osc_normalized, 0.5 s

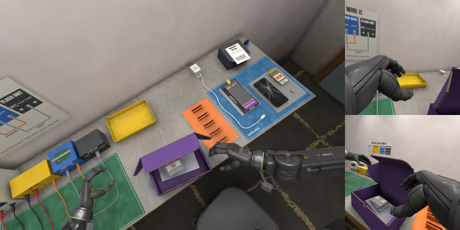R 361 -86 164, 36 62 -69, 90 -3 44, 52, tips 13 7 104, 18 71 106, 3 72 105, -11 71 102, -23 74 92. L 585 227 183, 7 -84 -54, -94 14 -32, 41, tips 13 -13 104, 18 -66 106, 3 -67 105, -11 -67 102, -23 -69 92. Base. Camera 341 44 808, 37 -20 -91, -67 -73 -11

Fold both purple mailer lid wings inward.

[0.123, 0.386, -0.200, 0.026, 0.268, -0.117, -0.28, 0.000, 0.000, 0.000, 0.000, 0.000, 0.000, 0.000, 0.000, 0.000, 0.000, 0.000, 0.000, 0.000, 0.000, 0.000, 0.002, 0.003, -0.002, 0.000, 0.000, 0.000, -0.02, 0.000, 0.000, 0.000, 0.000, 0.000, 0.000, 0.000, 0.000, 0.000, 0.000, 0.000, 0.000, 0.000, 0.000, 0.000, 0.000, 0.000, 0.000]
